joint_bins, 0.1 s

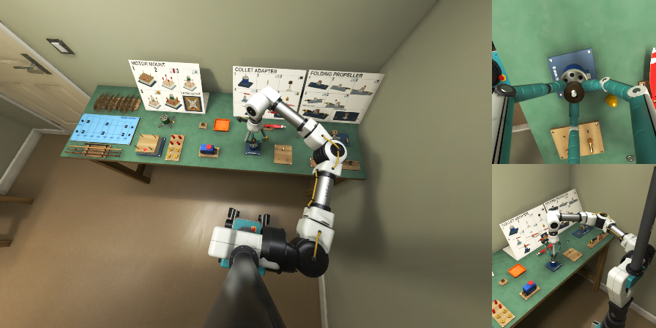R joints 95 16 -81 77 -92 99 -82, 567 45 102, 0 0 -100, 80 -60 0, 25, tips 0 -19 199, 16 10 199, -16 10 199. Torso joints 304. Base. Camera 97 6 943, 35 7 -93, 17 -98 0

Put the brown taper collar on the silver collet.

127 128 127 128 127 127 128 15 128 128 128 128 128 128 128 128 128 128 128 128 128
